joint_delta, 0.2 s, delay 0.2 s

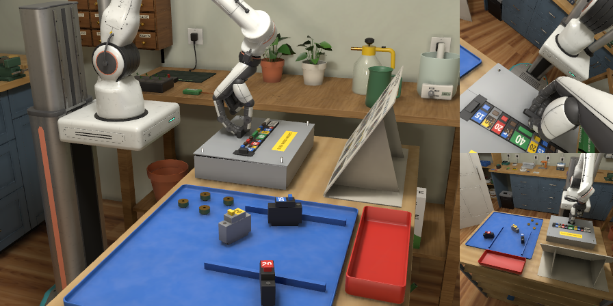R joints -2 13 117 -22 82 159, 471 -2 101, 31 0 -95, -95 1 -31, 10, tips 22 52 175, 33 83 176, 8 84 176, -14 61 80, -31 59 73. Torso joints 577. Base. Camera 953 -1416 599, -32 88 -36, 94 34 -2

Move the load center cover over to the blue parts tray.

R499462487478556479490t504536483i497482494m499483492r500500500l501500500 B500500500
